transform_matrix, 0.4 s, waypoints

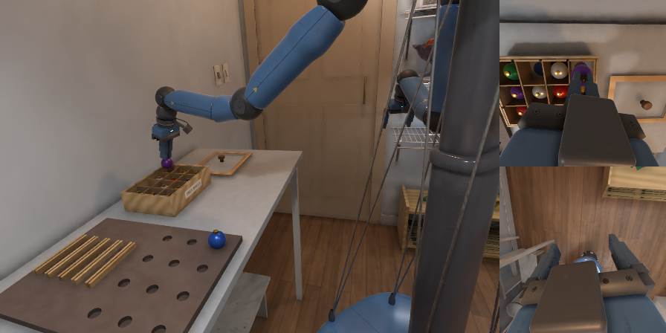R 413 -432 80, 29 -19 -94, -54 -84 0, 94. L 628 566 123, 23 15 -96, 53 -85 0, 11. Base. Camera -489 751 477, 84 -40 -37, -46 -88 -9
right matrix: 0.790 -0.541 0.288 0.413 -0.508 -0.841 -0.186 -0.432 0.342 0.000 -0.940 0.080; gripper: 0.094
left matrix: 0.812 0.534 0.234 0.628 0.512 -0.845 0.151 0.566 0.279 -0.002 -0.960 0.123; gripper: 0.011
base: 0.000 0.000 0.000

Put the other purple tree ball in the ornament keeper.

right matrix: 0.790 -0.541 0.288 0.412 -0.508 -0.841 -0.186 -0.432 0.342 0.001 -0.940 0.081
left matrix: 0.811 0.534 0.238 0.626 0.512 -0.845 0.152 0.567 0.282 -0.001 -0.959 0.076; gripper: 0.009
